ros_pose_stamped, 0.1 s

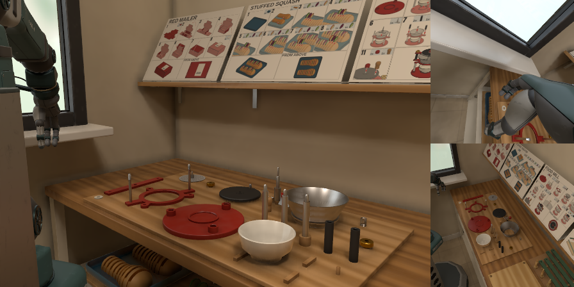R 458 123 211, -12 1 -99, 97 20 -11, 68, tips 15 5 124, 24 87 126, 6 89 125. Base. Camera -472 -365 382, 98 4 -18, 4 -100 0
pose: {position: {x: 0.4579, y: 0.1234, z: 0.2114}, orientation: {x: -0.631, y: -0.773, z: 0.033, w: 0.049}}
gripper: {position: 0.0684}
thumb: {thumb_x: 0.0153, thumb_y: 0.0045, thumb_z: 0.1244}
index: {index_x: 0.0238, index_y: 0.0866, index_z: 0.1257}
middle: {middle_x: 0.0061, middle_y: 0.0893, middle_z: 0.1254}
base: {forward: 0.0000, left: 0.0000, turn_left: 0.000}

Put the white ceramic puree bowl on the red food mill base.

pose: {position: {x: 0.4385, y: 0.0635, z: 0.2176}, orientation: {x: -0.694, y: -0.712, z: 0.058, w: 0.090}}
gripper: {position: 0.0470}
thumb: {thumb_x: 0.0153, thumb_y: 0.0175, thumb_z: 0.1244}
index: {index_x: 0.0238, index_y: 0.0756, index_z: 0.1257}
middle: {middle_x: 0.0061, middle_y: 0.0773, middle_z: 0.1254}
